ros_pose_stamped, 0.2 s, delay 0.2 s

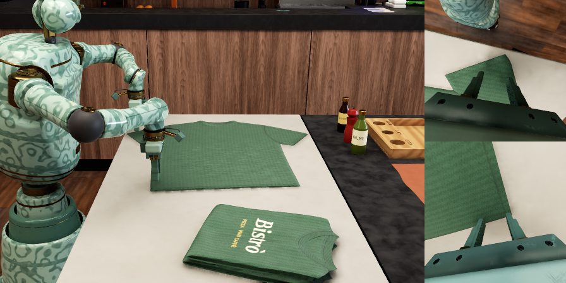R 463 -212 48, 0 0 -100, -1 -100 0, 46. L 339 263 43, 0 1 -100, 1 100 1, 50. Base. Camera 633 -1683 728, 1 93 -36, 100 -1 0
right_pose: {position: {x: 0.4630, y: -0.2124, z: 0.0480}, orientation: {x: -1.000, y: 0.004, z: -0.001, w: 0.002}}
right_gripper: {position: 0.0460}
left_pose: {position: {x: 0.3393, y: 0.2632, z: 0.0429}, orientation: {x: 0.003, y: 1.000, z: 0.004, w: 0.001}}
left_gripper: {position: 0.0500}
base: {forward: 0.0000, left: 0.0000, turn_left: 0.000}

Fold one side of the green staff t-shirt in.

right_pose: {position: {x: 0.4627, y: -0.2118, z: 0.0254}, orientation: {x: -1.000, y: 0.004, z: -0.002, w: 0.002}}
left_pose: {position: {x: 0.3377, y: 0.2635, z: 0.0234}, orientation: {x: 0.002, y: 1.000, z: 0.004, w: 0.002}}
base: {forward: 0.0001, left: -0.0001, turn_left: 0.000}
